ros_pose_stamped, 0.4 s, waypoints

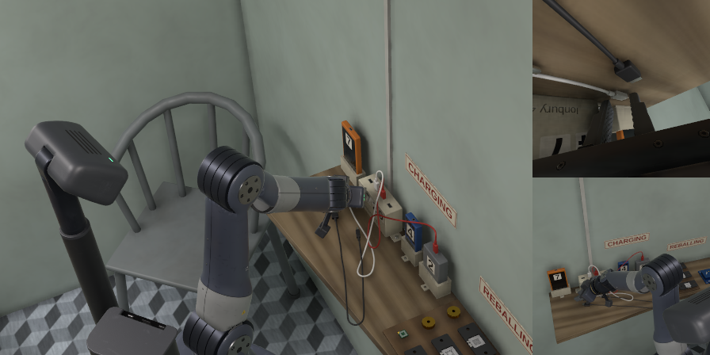R 545 -71 21, 69 15 -71, -22 98 0, 25. Base. Camera -796 -705 1475, 62 39 -68, 44 -89 -11
pose: {position: {x: 0.5452, y: -0.0706, z: 0.0208}, orientation: {x: -0.103, y: 0.919, z: 0.041, w: 0.377}}
gripper: {position: 0.0248}
base: {forward: 0.0000, left: 0.0000, turn_left: 0.000}

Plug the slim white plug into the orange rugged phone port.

pose: {position: {x: 0.5452, y: -0.0706, z: 0.0108}, orientation: {x: -0.100, y: 0.921, z: 0.042, w: 0.374}}
base: {forward: -0.0002, left: -0.0001, turn_left: 0.000}
